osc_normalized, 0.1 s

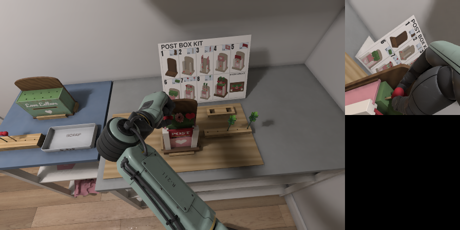R 612 89 1022, 9 -49 -87, 94 -26 24, 0, tips 19 42 148, 22 69 150, 8 54 76, -13 51 67. Base. Camera 283 143 1506, 56 -12 -82, -28 -96 -5

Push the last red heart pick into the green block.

[0.000, 0.000, 0.004, 0.000, 0.000, 0.000, 0.98, 0.000, -0.010, 0.003, 0.000, 0.010, 0.003, 0.000, 0.000, 0.000, 0.000, 0.000, 0.000, 0.000, 0.000, 0.000]
